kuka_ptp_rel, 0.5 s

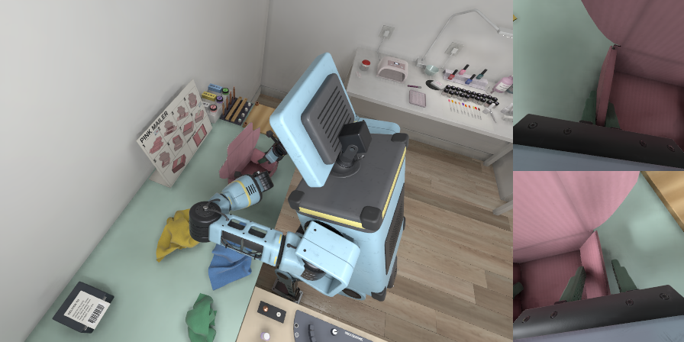R joints 99 48 -92 135 37 -87 91, 449 -173 53, 53 0 -85, -2 -100 -1, 48. L joints 115 17 -113 119 45 -80 111, 451 32 19, 51 -2 -86, -3 -100 0, 9. Torso joints 385. Base. Camera 145 529 1037, 24 -51 -82, -85 -52 8

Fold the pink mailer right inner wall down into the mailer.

R: PTP_REL {A1 -0.19, A2 0.47, A3 -0.04, A4 0.27, A5 -0.64, A6 0.46, A7 -0.06}
R: GRIP(7.8)
L: GRIP(6.3)
